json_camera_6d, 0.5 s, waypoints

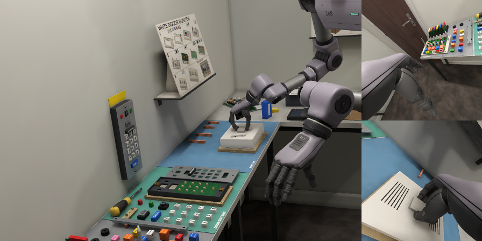R 262 31 1901, 12 92 38, -91 -5 41, 29, tips 14 20 124, 22 63 126, 5 64 124, -12 43 55, -28 40 50. L 257 159 1005, 11 95 30, 93 -21 31, 96, tips 15 12 123, 26 -105 124, 5 -106 125, -16 -106 122, -40 -102 103. Base. Camera 706, -11 -95 -30
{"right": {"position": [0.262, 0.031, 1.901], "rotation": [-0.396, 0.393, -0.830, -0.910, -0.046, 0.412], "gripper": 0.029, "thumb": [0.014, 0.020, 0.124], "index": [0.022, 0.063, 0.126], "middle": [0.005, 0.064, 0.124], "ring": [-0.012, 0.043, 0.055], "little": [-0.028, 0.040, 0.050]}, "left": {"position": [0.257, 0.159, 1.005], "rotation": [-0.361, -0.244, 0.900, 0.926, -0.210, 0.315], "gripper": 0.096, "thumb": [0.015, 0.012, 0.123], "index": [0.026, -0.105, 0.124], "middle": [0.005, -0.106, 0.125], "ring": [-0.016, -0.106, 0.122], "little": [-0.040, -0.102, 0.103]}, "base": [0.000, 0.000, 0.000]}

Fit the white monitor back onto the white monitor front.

{"right": {"position": [0.264, 0.039, 1.902], "rotation": [-0.395, 0.395, -0.830, -0.910, -0.045, 0.412], "gripper": 0.014, "thumb": [0.018, 0.043, 0.118], "index": [0.021, 0.048, 0.122], "middle": [0.005, 0.057, 0.122], "ring": [-0.012, 0.043, 0.055], "little": [-0.027, 0.039, 0.051]}, "left": {"position": [0.257, 0.159, 1.005], "rotation": [-0.361, -0.244, 0.900, 0.926, -0.210, 0.315], "gripper": 0.096, "thumb": [0.015, 0.012, 0.123], "index": [0.026, -0.105, 0.124], "middle": [0.005, -0.106, 0.125], "ring": [-0.016, -0.106, 0.122], "little": [-0.040, -0.102, 0.103]}, "base": [0.000, 0.000, 0.000]}
